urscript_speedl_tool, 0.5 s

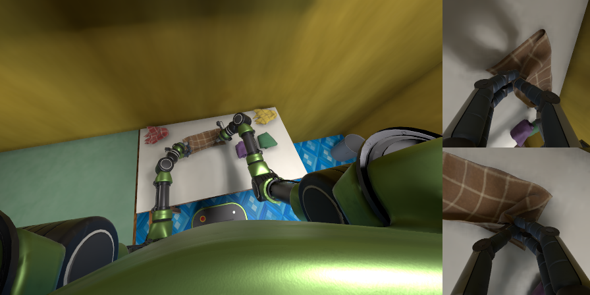R -9 816 483, -29 91 30, 72 0 70, 0, tips 0 -2 144, 12 5 147, -12 -1 146. L -199 813 402, 25 83 49, 19 -54 82, 0, tips 0 2 144, 12 -4 147, -12 -4 147. Base. Head -11 63. Camera 853, 0 89 45, 100 0 0

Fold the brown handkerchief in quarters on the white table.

speedl(in_tool([-0.009, 0.000, 0.003, 0.00, 0.00, 0.00]), a=5) # right
rq_move(255) # right
set_thumb([0.000, 0.000, 0.000]) # right
set_index([0.000, 0.000, 0.000]) # right
set_middle([0.000, 0.000, 0.000]) # right
speedl(in_tool([-0.001, -0.010, 0.003, 0.00, 0.00, 0.00]), a=5) # left
rq_move(255) # left
set_thumb([0.000, 0.000, 0.000]) # left
set_index([0.000, 0.000, 0.000]) # left
set_middle([0.000, 0.000, 0.000]) # left
set_base([0.000, 0.000, 0.000])
set_head([0.00, 0.00])
